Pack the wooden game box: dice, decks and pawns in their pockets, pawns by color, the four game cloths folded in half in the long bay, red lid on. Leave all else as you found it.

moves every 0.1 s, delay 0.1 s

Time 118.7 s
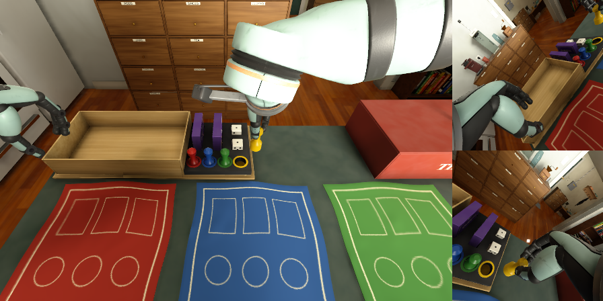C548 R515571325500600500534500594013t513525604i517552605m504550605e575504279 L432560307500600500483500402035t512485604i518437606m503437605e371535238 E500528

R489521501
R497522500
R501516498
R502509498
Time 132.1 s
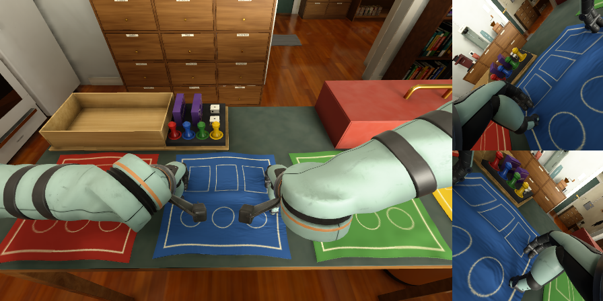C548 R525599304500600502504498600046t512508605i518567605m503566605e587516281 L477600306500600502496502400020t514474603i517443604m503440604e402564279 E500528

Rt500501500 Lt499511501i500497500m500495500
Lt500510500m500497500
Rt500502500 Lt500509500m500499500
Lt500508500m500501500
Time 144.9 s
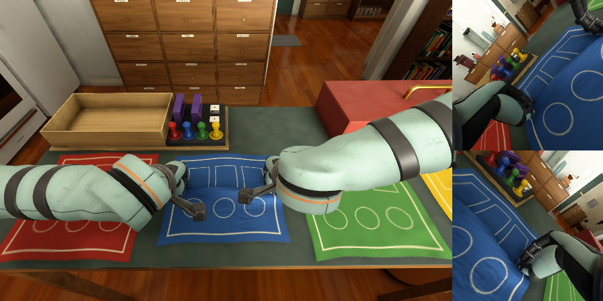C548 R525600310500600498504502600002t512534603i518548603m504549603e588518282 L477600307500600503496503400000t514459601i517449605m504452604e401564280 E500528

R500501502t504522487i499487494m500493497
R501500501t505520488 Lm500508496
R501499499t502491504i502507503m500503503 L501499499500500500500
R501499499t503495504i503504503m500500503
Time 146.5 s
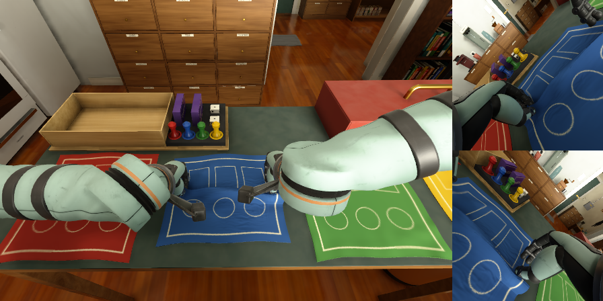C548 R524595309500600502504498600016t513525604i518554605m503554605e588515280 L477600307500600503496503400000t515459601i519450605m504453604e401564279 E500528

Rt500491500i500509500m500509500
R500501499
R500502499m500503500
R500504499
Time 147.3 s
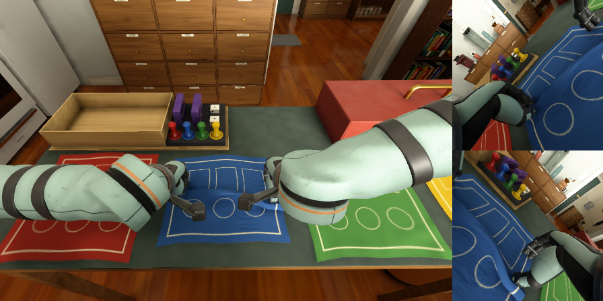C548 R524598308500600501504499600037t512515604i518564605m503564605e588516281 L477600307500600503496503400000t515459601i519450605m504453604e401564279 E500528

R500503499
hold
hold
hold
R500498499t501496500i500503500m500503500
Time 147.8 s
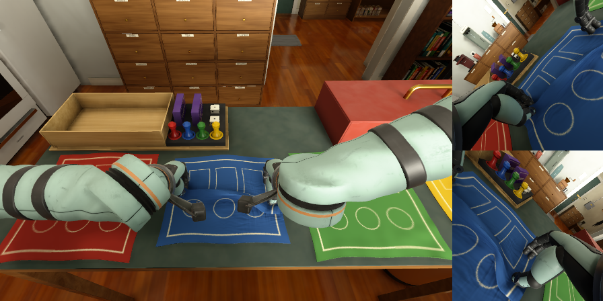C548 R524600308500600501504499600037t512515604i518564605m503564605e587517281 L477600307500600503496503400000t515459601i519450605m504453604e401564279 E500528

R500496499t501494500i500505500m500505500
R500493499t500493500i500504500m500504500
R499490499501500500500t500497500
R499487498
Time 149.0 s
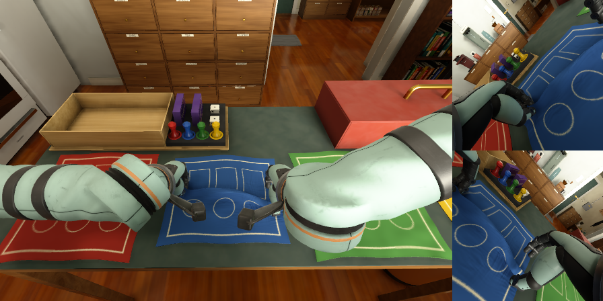C548 R524595300500600503504497600046t513510604i518569605m503569605e587513279 L477600307500600503496503400000t515459601i519450605m504453604e401564279 E500528

R501509497
R500506499
R500503500
hold
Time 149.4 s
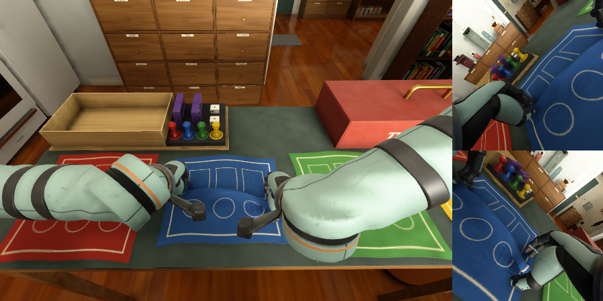C548 R524599300500600503504497600046t513510604i518569605m503569605e586515281 L477600307500600503496503400000t515459601i519450605m504453604e401564279 E500528

hold
R500499499
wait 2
R500501499
R500502499
hold
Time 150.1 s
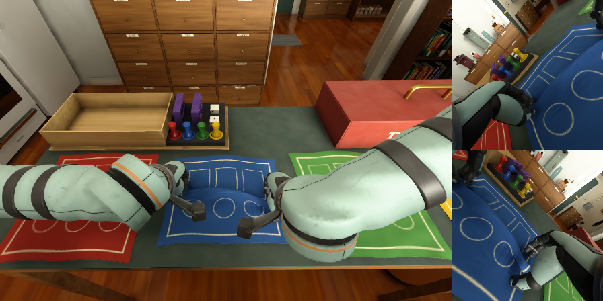C548 R524599300500600503504497600046t513510604i518569605m503569605e585516282 L477600307500600503496503400000t515459601i519450605m504453604e401564279 E500528

hold
R501501499
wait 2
Rt499499500
hold
Rt499497500i500502500m500502500
R500501498
Rt499496501i500502500m500502500
R501501497t499493501i500503500m500503500
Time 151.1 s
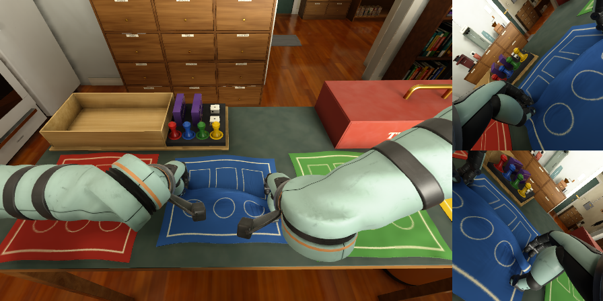C548 R524600300500600502504498600047t513510604i518570605m503570605e586516282 L477600307500600503496503400000t515459601i519450605m504453604e401564279 E500528

R501501496i500502500m500502500
R501502496t499488500i500503500m500504500
R500502495t499488499i500501500m500501500
R500502495t499482499i500504500m500504500
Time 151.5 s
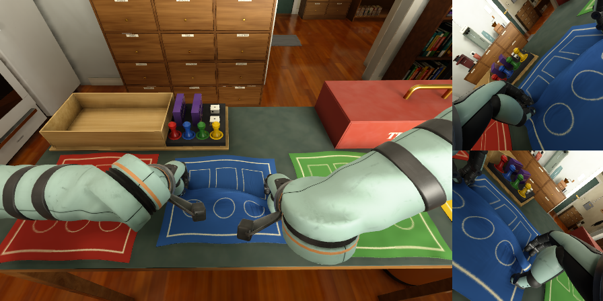C548 R524599299500600502504498600048t513512605i518573605m503573605e585516282 L477600307500600503496503400000t515459601i519450605m504453604e401564279 E500528

R501501495t500483499i500501500m501500500
R501501495t500478498i500505500m500504500
R500502495t500482497i500502500m500502500
R500501496t500482496i500505500m500505500
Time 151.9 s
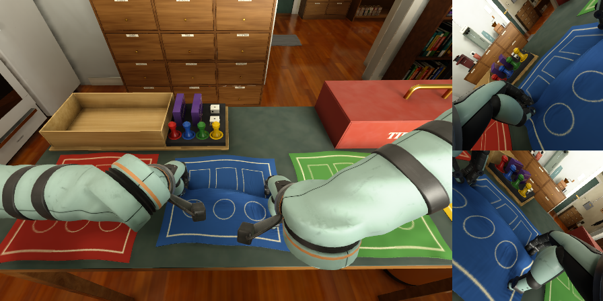C548 R524599298500600502504498600060t512502605i518575605m504575605e585516282 L477600307500600503496503400000t515459601i519450605m504453604e401564279 E500528

R500500496t501485496i500505500m500506500
R500501496m500506500
R500501497t500502501i500504500m500507500
R501501497t500509503m500507500
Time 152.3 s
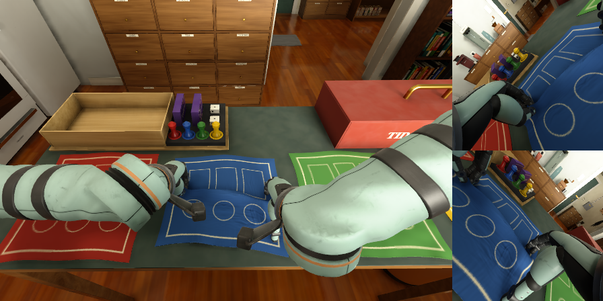C548 R524600297500600503504497600081t513484601i518582605m503580605e584516282 L477600307500600503496503400000t515459601i519450605m504453604e401564279 E500528

R501501497t500508503i500503500m500508500
R500501498t500507503m500508500
R500501498i500502500m500508500
R501502498i500502500m500507500
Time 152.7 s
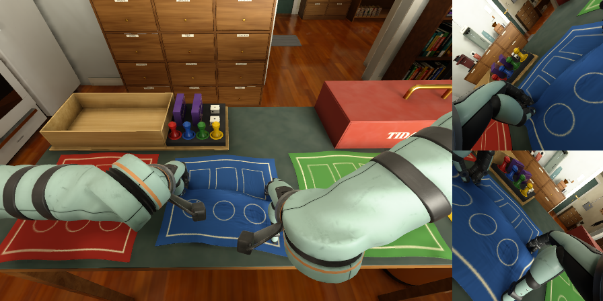C548 R524600296500600503504497600081t513489603i518586605m504586605e584516282 L477600307500600503496503400000t515459601i519450605m504453604e401564279 E500528

R501502498i500502499m500507499
R500501498t500502501i500503499m500507499
R500501498
R501502498m500499500
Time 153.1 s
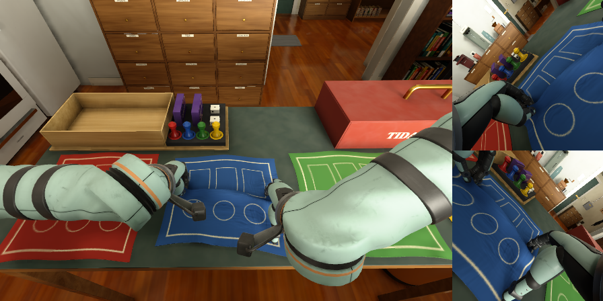C548 R524600295500600502504498600081t513491604i518588604m504593605e584516282 L477600307500600503496503400000t515459601i519450605m504453604e401564279 E500528

Rm500496501
Rt500499500m500495501
hold
Rt500498499
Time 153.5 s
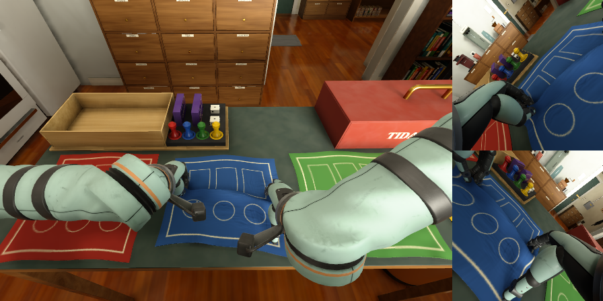C548 R524600295500600502504498600081t513492604i518590604m504592605e584516282 L477600307500600503496503400000t515459601i519450605m504453604e401564279 E500528

Rm500496500
R500498499500500500500t500499500i499498501m500495500
R501496498t500504501i499496501
R501494498501499500500t500511502i499492502m500496501
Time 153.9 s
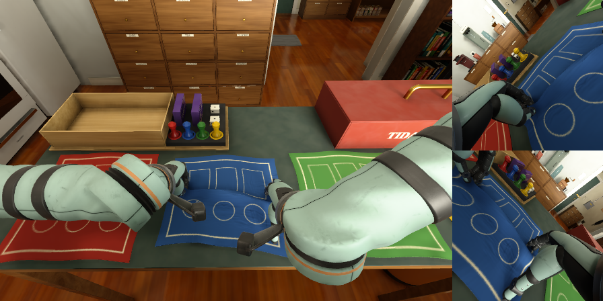C548 R524599294500600501504499600081t513492604i518589604m504589605e584515282 L477600307500600503496503400000t515459601i519450605m504453604e401564279 E500528

R501491500t500524503i500485503m500492501
R500490501501500500500t500499500i500498500m500497500
R500492502t500495499i500501500m499500500
R500495504t500502500i500497500m500498500
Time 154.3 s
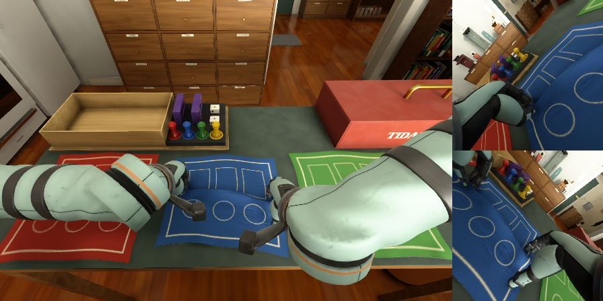C548 R524596295500600503504497600065t513504607i517579607m504583606e585514281 L477600307500600503496503400000t515459601i519450605m504453604e401564279 E500528

R500497504t500497498i500499499m500496500
R500498504t500498499
R500499505t500496498i500501499m500496500
R500499505t500500499i500497500m500495500
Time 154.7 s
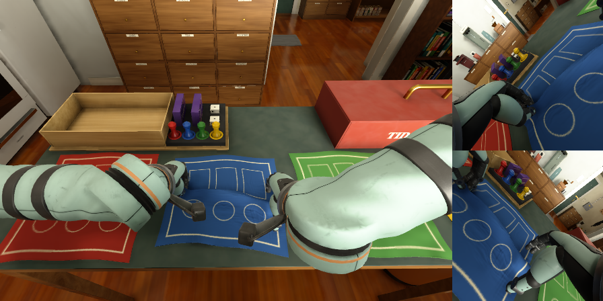C548 R524596297500600502504498600067t512500605i517579606m503580605e586513280 L477600307500600503496503400000t515459601i519450605m504453604e401564279 E500528

R500499504t500502500i500496500
R500499504t500504500i500496500m500495500
R501499504t500504500i500497500m500495500
R501499504t500506500i500496500m500495500
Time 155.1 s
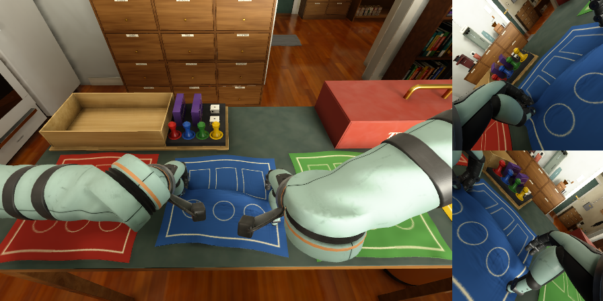C548 R524596299500600502504498600059t513502605i517575606m503574606e586514280 L477600307500600503496503400000t515459601i519450605m504453604e401564279 E500528

R500499504t500503500i500496500m500495500
R500499504t500505500i500496500m500495500
R500498504t500503500i500496500m500495500
R500498505t500505500i500496500m500495500
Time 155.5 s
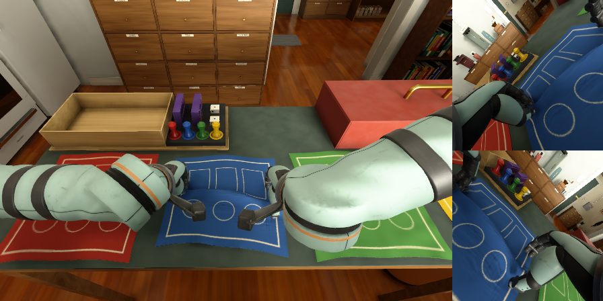C548 R524596301500600502504498600049t513508605i517570606m504568606e587514280 L477600307500600503496503400000t515459601i519450605m504453604e401564279 E500528

R500499505i500496500m500495500
R500499504t500504500i500495500
R500499502t500504500
R500500500t500504500
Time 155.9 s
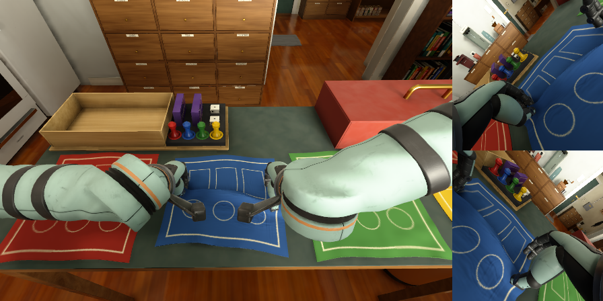C548 R524596304500600502504498600039t513512605i517565606m504563606e587514280 L477600307500600503496503400000t515459601i519450605m504453604e401564279 E500528

R500502499t500504499i500497499m500498499
R500503499t501509499i500493499m500495499
R500504499t500501500i501500500m500501500
R500505499
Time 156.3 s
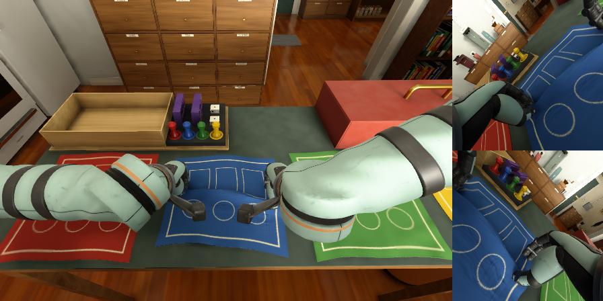C548 R524597304500600503504497600029t513519604i517559605m504560605e587515280 L477600307500600503496503400000t515459601i519450605m504453604e401564279 E500528

R500504499
R500502499i500501500m500501500
R500501499
hold
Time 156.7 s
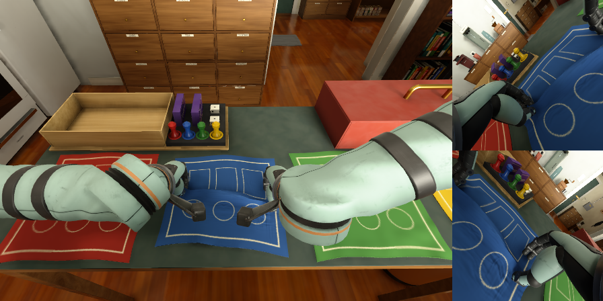C548 R524599304500600503504497600034t513516605i518562605m504563605e586516281 L477600307500600503496503400000t515459601i519450605m504453604e401564279 E500528

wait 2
R501500499
R501501499499500500500
hold
R500501500
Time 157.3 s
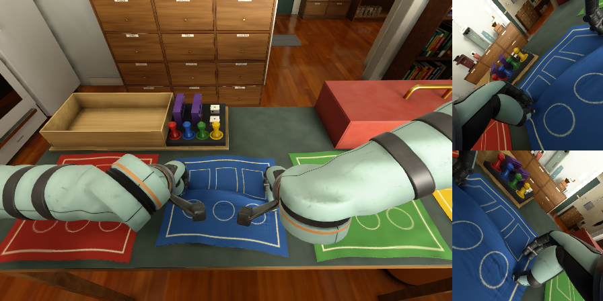C548 R524600304500600501504499600033t513517604i518562605m504563605e587517282 L477600307500600503496503400000t515459601i519450605m504453604e401564279 E500528

hold
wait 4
Rt500502500i500498500m500498500
Rt500508499i500495500
R501501500t501517496i499490498m500495499
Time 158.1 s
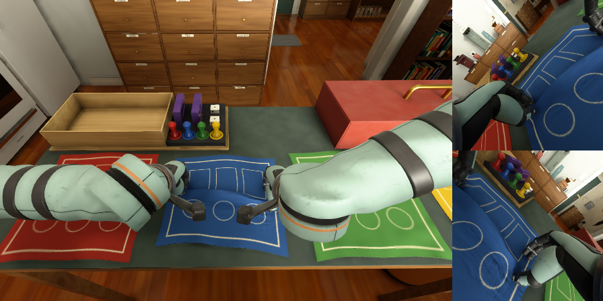C548 R524600304500600501504499600033t513516604i518562605m504562605e587517282 L477600307500600503496503400000t515459601i519450605m504453604e401564279 E500528

R501501501t503528491i499484495m500491497
R500501502t503532488i499482494m500489497
R500500501i500486495m500490497
R500500500t501510497i500492498m500493499
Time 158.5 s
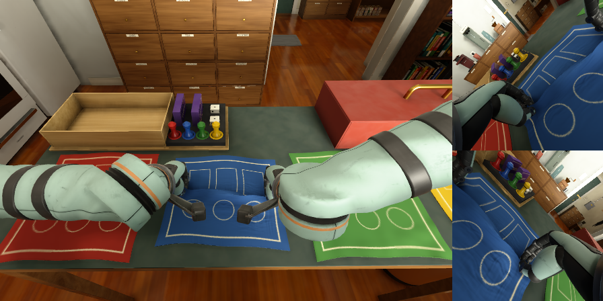C548 R524600304500600501504499600000t515539598i517547602m504555603e587517282 L477600307500600503496503400000t515459601i519450605m504453604e401564279 E500528

R501501500t501505499i500492498
Rt501502501i499494499m500498501
R500501501t501500501i500496499
Rt501499501i500497500m500500501
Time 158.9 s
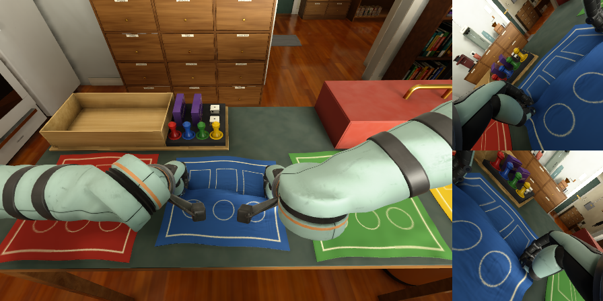C548 R524600305500600502504498600000t513541599i518547603m504548602e587517282 L477600307500600503496503400000t515459601i519450605m504453604e401564279 E500528

R501502501t500499501i500499500
R500502501i500498500
R500502501t501506498i500496499m500499500
R501502502t502510496i500494498m500498500
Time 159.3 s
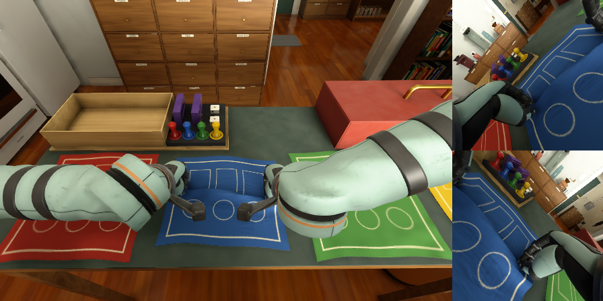C548 R524600306500600502504498600000t513537601i517544603m504547603e587518282 L477600307500600503496503400000t515459601i519450605m504453604e401564280 E500528

Rt503519490i499488495m500495498
R500502502t504522488i499487494m500494498
R500501502
R501501501t506520489i500488494m501495498
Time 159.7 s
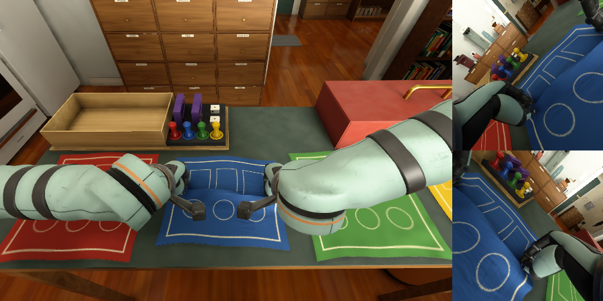C548 R524600306500600502504498600000t510540600i516542602m503545602e587518282 L477600307500600503496503400000t515459601i519450605m504453604e401564280 E500528

Ri500488494m501494498
R500499499t503495504i501504503m500500503
Ri500504503
Rt502497503i500501502m500499502
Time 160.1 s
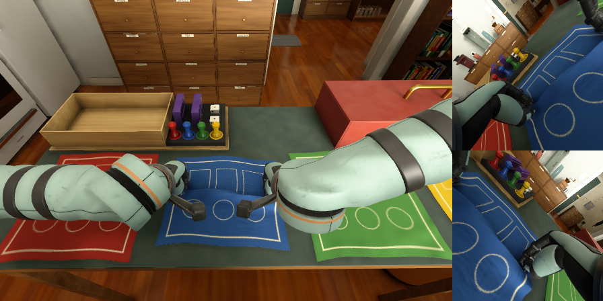C548 R524600306500600502504498600000t511540601i518542603m504544603e587518282 L477600307500600503496503400000t515459601i519450605m504453604e401564279 E500528

Rt502501502i500499501m500497501
Rt502502501i500497501m500496501
R500501499t502503500i500496499m500496500
R500500499t502504500i500494499
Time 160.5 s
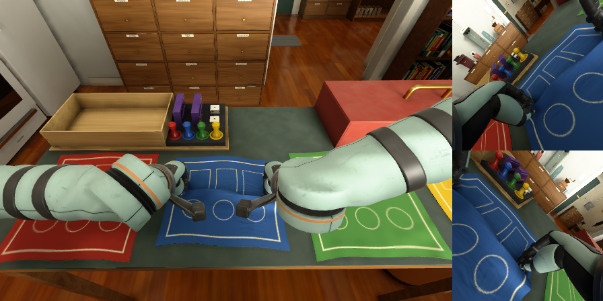C548 R524600307500600502504498600000t511537605i518544606m503543605e587517282 L477600307500600503496503400000t515459601i519450605m504453604e401564279 E500528

R500498499t503514495i499490496m500495497
R500494498t505528487i497483491m501489494
R500488498t506536480i496478488m502487493
R501484499i496478488m502487493
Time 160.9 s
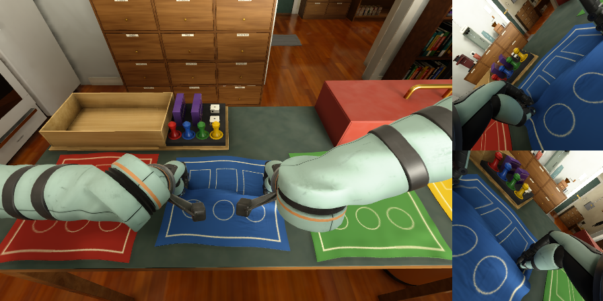C548 R524599306500600502504498600000t511540604i519541605m503541605e587516281 L477600307500600503496503400000t515459601i519450605m504453604e401564279 E500528

R501483499
R500485499
R500487499t502493501i500502501m501502500
R500491500
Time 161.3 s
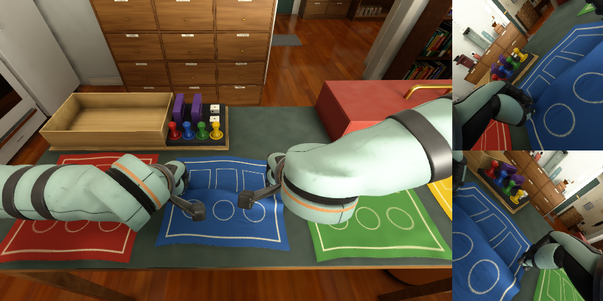C548 R524592306500600502504498600000t511544603i518539605m503539605e589513279 L477600307500600503496503400000t515459601i519450605m504453604e401564279 E500528

R500494500
Rt501500499i500498499m500499499
Rt501504498i500495498
Rt500500499i500498499m499500500
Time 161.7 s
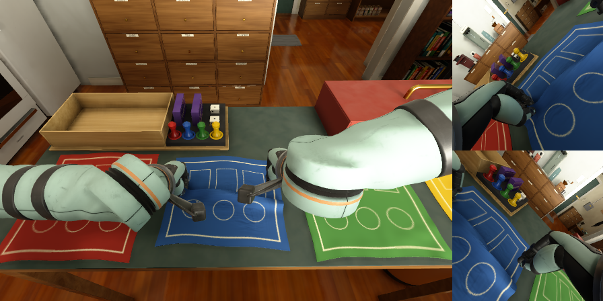C548 R524590306500600502504498600000t511541603i519541605m503541605e589512277 L477600307500600503496503400000t515459601i519450605m504453604e401564279 E500528

Rt500499500
Rt500498500i501501501m500501501
R501499498t500492501i501506502m500506501
R501498496t499482502i502514503m499513502
R501498494t499476501i501520501m499519501
R501499493i500517501m500515500
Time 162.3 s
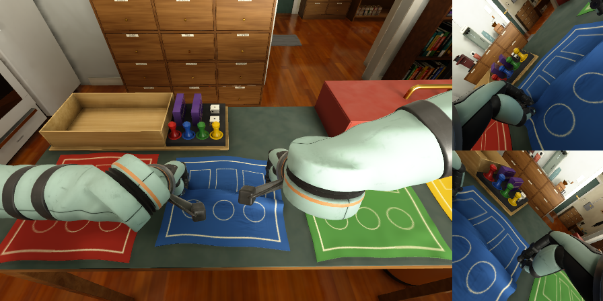C548 R524590306500600502504498600000t511535603i520546607m502546606e590511277 L477600307500600503496503400000t515459601i519450605m504453604e401564279 E500528

R501499491t501490500i499510499m501510499
R501500490i498504499m501504500
R500504493i498500499
R500507496
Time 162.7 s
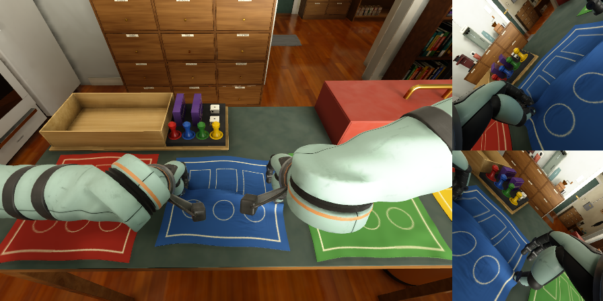C548 R524590302500600502504498600032t511517604i520562607m503561606e590511277 L477600307500600503496503400000t515459601i519450605m504453604e401564279 E500528

R500509498
R500509499t501501501i499499499m501499499
R500508499
R500508499
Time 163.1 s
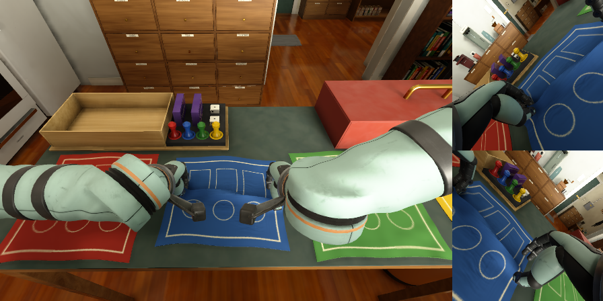C548 R524594302500600502504498600032t512517604i518561606m503561606e588513279 L477600307500600503496503400000t515459601i519450605m504453604e401564279 E500528

R500508499
R501506499
R501504499
hold
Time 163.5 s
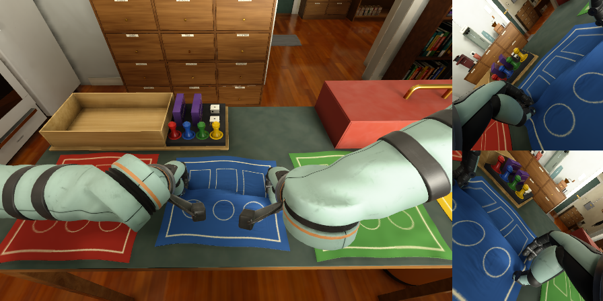C548 R524598301500600501504499600031t512517605i518561605m504561605e587515280 L477600307500600503496503400000t515459601i519450605m504453604e401564279 E500528

R500500500
hold
hold
hold
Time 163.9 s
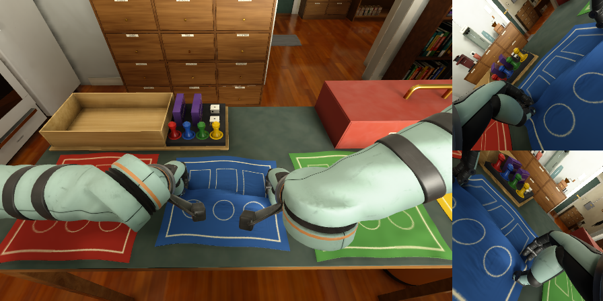C548 R525599302500600501504499600031t512517605i518561605m504561605e587516281 L477600307500600503496503400000t515459601i519450605m504453604e401564279 E500528

R500499499
R500501499 L501501499499500500500
R500502499 L501502499
L500503499499500500500
hold
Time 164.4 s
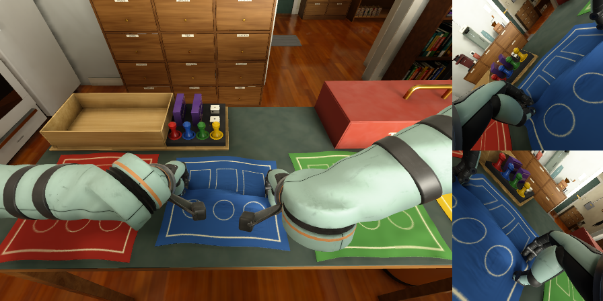C548 R524600302500600502504498600031t512518605i518561605m504561605e587517281 L477600307500600503496503400000t515459601i519450605m504453604e401564279 E500528

R500500500
R500501500t501500500
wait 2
R500501499i500501500m500501500
Rt501498500i500502500m500502500 Lt501485492i498517493m500505498
Rt501499500i500501500m500501500 L501502499t500489495i498514495m500504499
R500502500t502495500i500503500m500504500 L501501499t499492497i498512496m500503499
Rt502494500m500504500 L501500499t498500500i497507498m500501500
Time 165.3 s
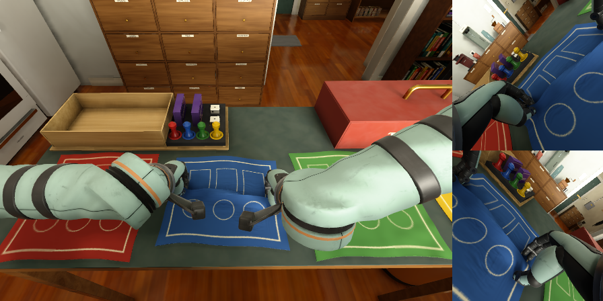C548 R524600302500600501504499600031t512518604i518562605m504562605e587517282 L477600307500600502497502400000t516459601i520450605m504453604e401564280 E500528

R501501499t502494500m500505500 L501500499t498509503i498501500m500498501
Rt502494501i500502500m500504501 L500501499t498512503i499500500m499497501
Rt502493501i500502500 L500502499t498511502
R500500499500501500500t502493501i500502500 Lt499506501
